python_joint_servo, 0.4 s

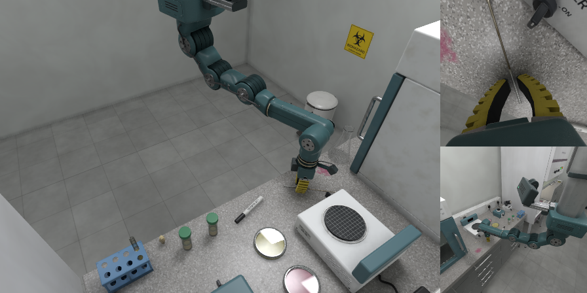R joints -5 48 31 14 0 -93 -33, 572 -13 919, 0 0 -100, 62 -79 1, 16. Torso joints 317. Base. Camera 853 -634 1739, -54 47 -70, 67 74 -2
arm.servo_j([-0.085, 0.835, 0.533, 0.252, -0.004, -1.616, -0.580])
arm.gripper.move(0.016)
torso.move(0.317)
base.move(0.000, 0.000, 0.000)

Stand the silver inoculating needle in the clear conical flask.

arm.servo_j([-0.085, 0.847, 0.515, 0.248, -0.004, -1.605, -0.580])
arm.gripper.move(0.015)
